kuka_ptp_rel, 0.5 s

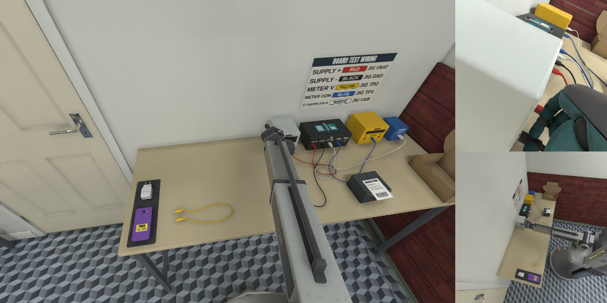R joints 2 78 218 -39 -62 99, 816 -119 36, 27 4 -96, 15 -99 0, 0, tips 17 37 104, 19 56 103, 7 33 70, -8 28 64, -17 31 57. Torso joints 688. Base. Head 0 46. Camera 34 171 849, 69 0 -72, 0 -100 0

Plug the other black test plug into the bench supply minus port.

PTP_REL {A1 -0.08, A2 0.10, A3 6.0, A4 0.02, A5 -0.13, A6 0.00}
SET_thumb({thumb_x 1.1, thumb_y 0.6, thumb_z -1.5})
